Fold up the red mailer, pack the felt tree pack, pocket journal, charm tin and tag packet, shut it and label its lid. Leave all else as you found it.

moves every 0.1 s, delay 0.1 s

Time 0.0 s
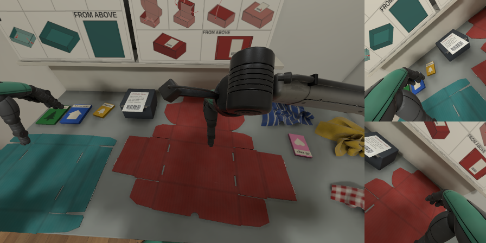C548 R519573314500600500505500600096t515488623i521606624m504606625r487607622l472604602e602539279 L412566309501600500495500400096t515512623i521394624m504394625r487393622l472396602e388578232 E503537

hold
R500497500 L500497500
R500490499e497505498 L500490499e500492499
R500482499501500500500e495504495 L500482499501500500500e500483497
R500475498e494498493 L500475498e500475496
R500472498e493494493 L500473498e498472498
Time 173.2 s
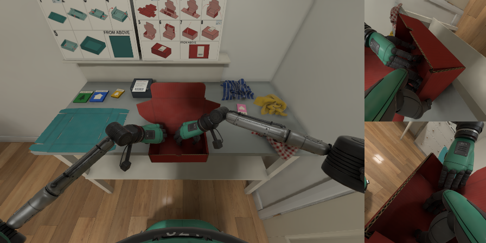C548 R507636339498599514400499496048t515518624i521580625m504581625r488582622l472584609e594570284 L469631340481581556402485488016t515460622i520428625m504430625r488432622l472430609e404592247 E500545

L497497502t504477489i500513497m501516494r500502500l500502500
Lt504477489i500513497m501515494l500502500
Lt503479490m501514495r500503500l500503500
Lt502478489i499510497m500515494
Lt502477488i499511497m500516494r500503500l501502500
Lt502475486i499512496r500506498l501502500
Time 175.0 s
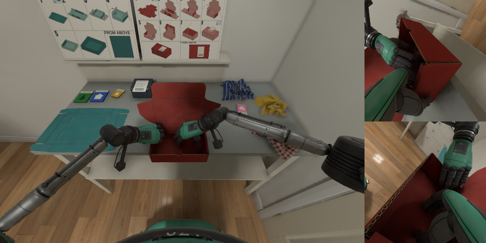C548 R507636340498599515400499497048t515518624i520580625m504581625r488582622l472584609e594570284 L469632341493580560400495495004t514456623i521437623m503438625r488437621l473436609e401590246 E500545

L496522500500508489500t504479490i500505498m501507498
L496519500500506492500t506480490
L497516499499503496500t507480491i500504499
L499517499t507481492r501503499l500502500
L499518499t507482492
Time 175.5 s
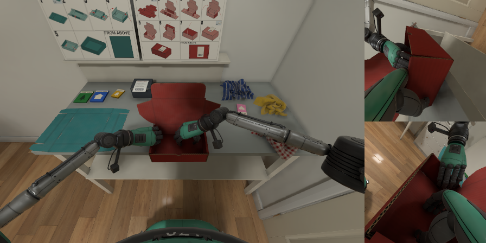C548 R507636340498599515400499497048t515518624i520580625m504581625r488582622l472584609e593570284 L469634342510577563401510505004t511456622i521437623m504437625r487437621l472435610e397587245 E500545

Lt507482492
L499518500r500502499
hold
L499518499
hold
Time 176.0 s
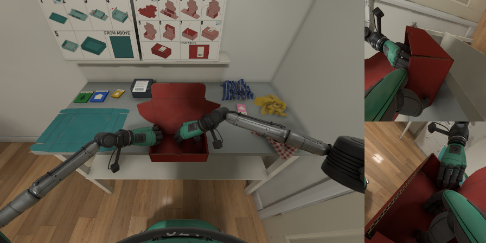C548 R507636340498599515400499497048t514518624i520580625m504581625r488582622l472584609e593570284 L469635342510578562401510505004t511456622i521437624m504437625r487436621l472436610e397587245 E500545

hold
Lt507483493i500504499m500507498r500502500
R502508501501500499500t501494500r500501500 L499516500t503492497i500502499m500503499r500501500l500501500
R502507501503500500500t501493500i501502500m500502500r500502500l500501500 L499513500t500501500i500499500m501500500r501500500l500499500
R502506502504500500500t500492500i501504500m500503500r500503500l500502500 L499511500m500499500r500499500
R502504503504500500500l500502500 L499508500t501501500i500498500m500498500r500498500l500498500
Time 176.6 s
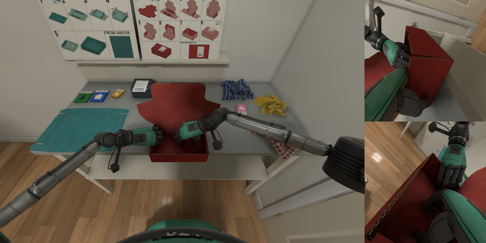C548 R507636340498598518400498497049t515517624i521580625m504582625r488583622l472585609e594570283 L469635341510578561401510505007t510458622i521436624m504437625r488436621l472435610e397587245 E500545

R502503504504500500500t500491501i500505501 L499506501t501501500i500498500m500498500r500497500l500497500
R501501504505500500500t500492501 L499503501t501503500i500496500m500497500r500496500l500496500
R500500503505501501500i499504500 L499501501t502517501i500489501m500491500r500491500l500491500
R500499503505501501500t500498500 L499500501t503524502i500483502m500486500r500487500l500487499
R500498502505500501500t500501500i500501500 L500498500t503525501i500480501m500483500r500485501l501487499
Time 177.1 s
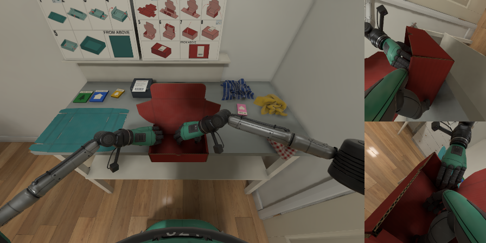C549 R507636340497597525400497497062t515507625i521585626m504584625r488585622l472587609e596570281 L469634341510579561401509505017t511464623i521431624m504432625r488430621l472430610e397586245 E500545

R499497503504500501500t501511499i500494500m500497500 L500493499500500500500t502522501i500480501m500482500r500483500l501486500
R499498510503500501500t501520498i500489500m500495500 L501477498495500500500t502514500i500487500m500489500
R500499519t500502500i500499500m500500501 L502461497489499501500t501508500i500495500m500495500r500494500
R500500523t499493500m500503500 L502451498486499501500i500502500r500499500l500497499
R500500524 L500453499485498500500i500504500
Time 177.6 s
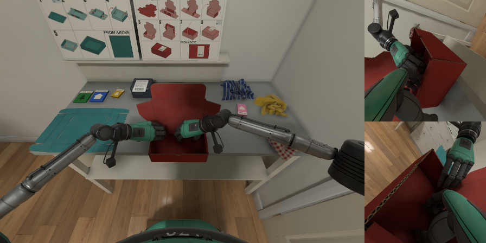C548 R507635345495595531400496497044t516521624i521579625m504581625r488585622l472587609e595570282 L469625340510583556400509504071t515494624i521406626m504411625r488409622l473412610e395584247 E500545

R500500523 L492463507482493498500t500501500i500504500
R500500523i500501500 L482474515479487496500
R500500523 L475484522476483494500
R500500523 L472491525476482494500
R500500523 L470494526476481494500
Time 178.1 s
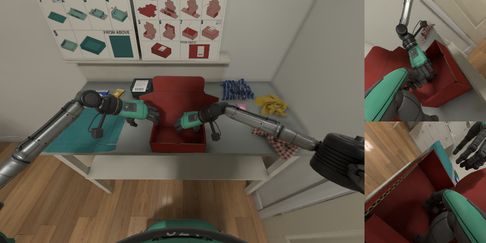C549 R507635358495595531400496497059t514510624i521584625m504585625r488585622l473587609e586571287 L461608345508597522403512481070t515496624i521410626m504411625r488410622l473408608e396578261 E500545

R500500523 L470495526476480494500
R500500523 L469495526476480493500
R500501521 L470495526477481493500
R500504510500501499500 L472496526479480493500
R501507498 L476497526480479492500
